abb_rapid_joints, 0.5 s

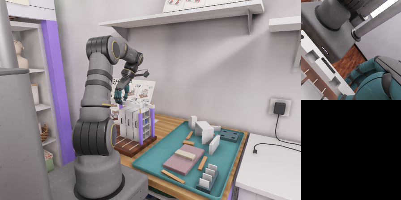R joints -32 22 -13 81 22 107 -161, 371 178 215, 6 12 -99, -100 3 -6, 15, tips 13 26 105, 20 54 105, 5 54 105. Torso joints 491. Base. Camera -245 -390 438, 80 54 -26, 55 -83 -2
MoveAbsJ [-32.0,21.9,-12.9,80.9,22.2,107.3,-161.3], vmax, fine, tool0;
g_MoveTo 14.8;
Set_thumb [12.7,26.3,104.7];
Set_index [19.9,53.7,105.1];
Set_middle [5.1,53.8,105.2];
Set_torso [490.6];
Set_base [0.0,0.0,0.0];

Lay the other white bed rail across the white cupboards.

MoveAbsJ [-32.4,22.3,-13.5,82.0,22.2,106.1,-161.8], vmax, fine, tool0;
g_MoveTo 0.1;
Set_thumb [13.7,32.0,103.4];
Set_index [20.2,51.8,104.7];
Set_middle [5.1,51.7,104.4];
